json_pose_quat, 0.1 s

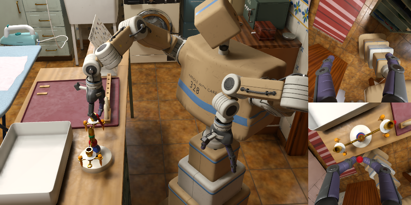R 501 -210 1085, 2 -4 -100, -87 -50 0, 12, tips 0 -14 146, 0 14 146. L 260 230 1040, 0 0 -100, 0 -100 0, 126, tips 0 75 146, 0 -74 147. Base. Camera 957 760 1894, -50 -64 -58, -79 62 -1
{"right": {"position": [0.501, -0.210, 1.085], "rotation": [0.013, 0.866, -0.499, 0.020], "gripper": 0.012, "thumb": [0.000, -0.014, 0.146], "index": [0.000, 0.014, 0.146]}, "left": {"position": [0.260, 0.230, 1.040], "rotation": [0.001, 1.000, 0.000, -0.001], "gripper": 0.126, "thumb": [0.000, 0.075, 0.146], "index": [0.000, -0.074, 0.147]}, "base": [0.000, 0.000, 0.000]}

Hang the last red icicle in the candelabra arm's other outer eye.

{"right": {"position": [0.509, -0.177, 1.085], "rotation": [0.024, 0.940, -0.332, 0.076], "gripper": 0.000, "thumb": [0.000, -0.007, 0.143], "index": [0.000, 0.002, 0.142]}, "left": {"rotation": [0.002, 1.000, 0.000, 0.000]}}
